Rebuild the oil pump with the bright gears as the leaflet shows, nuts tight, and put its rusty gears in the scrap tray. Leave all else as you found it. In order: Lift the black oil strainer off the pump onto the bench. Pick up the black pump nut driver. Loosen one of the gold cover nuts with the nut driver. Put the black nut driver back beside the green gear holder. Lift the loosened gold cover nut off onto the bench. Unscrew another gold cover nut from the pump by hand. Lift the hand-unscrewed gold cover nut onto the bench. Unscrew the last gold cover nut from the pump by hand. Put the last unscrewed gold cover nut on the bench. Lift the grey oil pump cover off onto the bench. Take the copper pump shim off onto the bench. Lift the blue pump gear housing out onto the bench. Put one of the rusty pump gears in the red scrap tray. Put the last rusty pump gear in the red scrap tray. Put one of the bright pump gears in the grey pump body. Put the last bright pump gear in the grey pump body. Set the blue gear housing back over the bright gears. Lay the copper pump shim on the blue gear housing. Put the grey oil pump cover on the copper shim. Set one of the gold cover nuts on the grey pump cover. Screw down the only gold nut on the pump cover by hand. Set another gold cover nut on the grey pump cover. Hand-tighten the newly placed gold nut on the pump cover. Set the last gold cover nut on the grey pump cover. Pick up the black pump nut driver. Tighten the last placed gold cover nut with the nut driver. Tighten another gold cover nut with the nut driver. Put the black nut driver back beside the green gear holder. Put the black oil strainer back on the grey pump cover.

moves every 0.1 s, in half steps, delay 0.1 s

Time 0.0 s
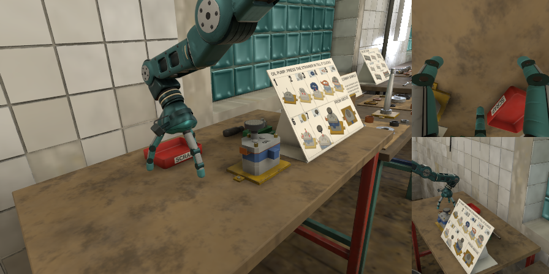C520 R480572401500600500438500579148t500416653i573542653m427542653e511490371

hold
R496500505502500503500t500506500i495497500m505497500
R488502515508498509500t500512500i490494500m510494500
R483500528514494517500t500511500i490494500m510494500
R478496539521490524500t500509500i491495500m509495500
R480486542526482531500t500506500i491495500m509495500
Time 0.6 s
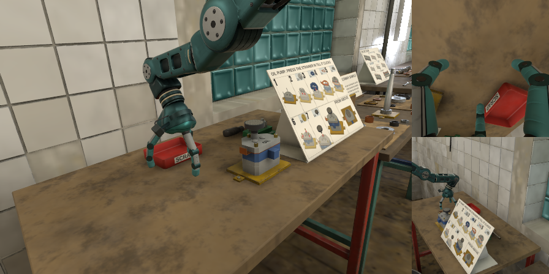C520 R476572407489599509436486576126t500429653i561535653m439535653e515496368

R484474545528472534500t500505500i491495500m509495500
R493466539527462530500t500505500i491495500m509495500
R498462533526454524500t500507500i491495500m509495500
R506466523523448516500t500508500i491495500m509495500
R513468515520446511500t500508500i490494500m510494500
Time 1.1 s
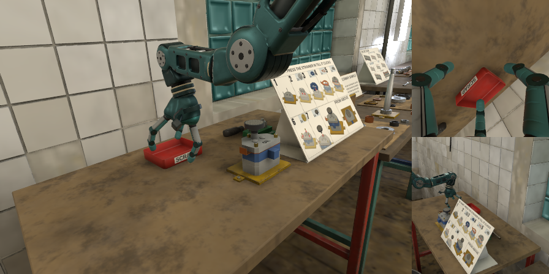C520 R474564416461590521422456544098t500439653i548528653m452528653e525508361

R518472509518444505500t500508500i490494500m510494500
R522474504516444499500t500508500i496498500m504498500
R530476501513444494500t500508500i496498500m504498500
R536478500513444491500t500509500
R542480498511444488500t500503500i493496499m507496499
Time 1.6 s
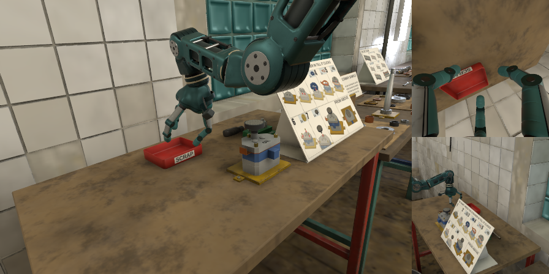C520 R480557417454588511411454496076t500451653i539523653m461523653e530512359

R548482496510446483500t500513498i481489495m519489495
R555480496508446480500t500503499i498499499m502499499
R563478496509446477500t500501500i506503501m494503501
R569476499506448474500
R578474500507450471500
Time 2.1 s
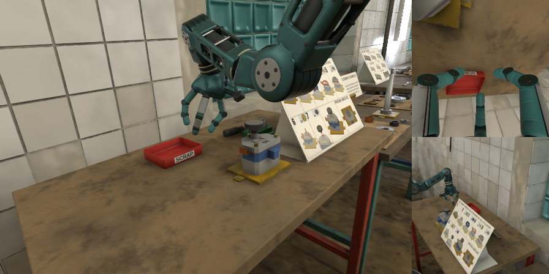C520 R495552416468595498417472451068t500456652i536521652m464521652e535514357

R587468504506452469500
R595464505508458468500
R592460508508466473500
R582462507507476478500
R569468506506486484500
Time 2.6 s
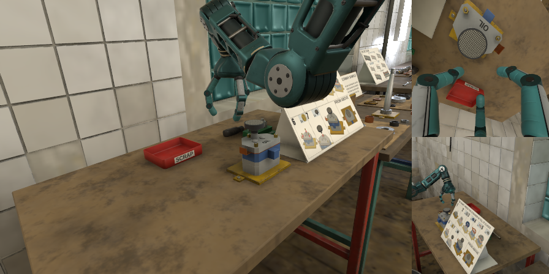C520 R519543417493600498434494425071t500456653i538522653m462522653e540517355

R556476503505492487500
R539488500503496491500
R523502499
R511508498
R502508499499500498500
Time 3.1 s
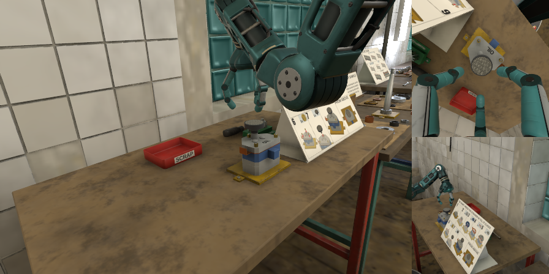C520 R528540417499600500437500422071t500456653i538522653m462522653e543518354

hold
R498502501
hold
hold
R502502499
R509508496
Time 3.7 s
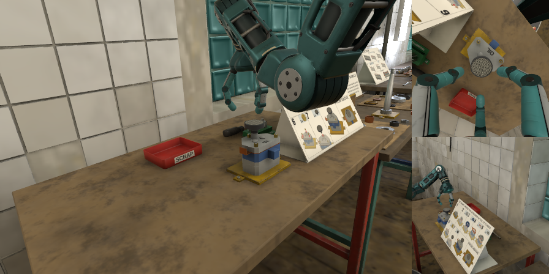C520 R528541417500600500437500422071t500456653i538522653m462522653e543518354

R516516492
R514528493500498500500
R509540496
R504544499
R502540499
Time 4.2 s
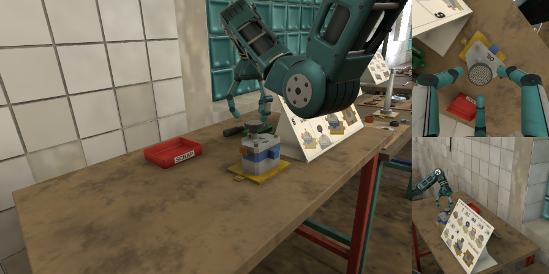C520 R531549416500600500438500422071t500456653i538522653m462522653e546521350

R500528500
R500520500
hold
hold
hold
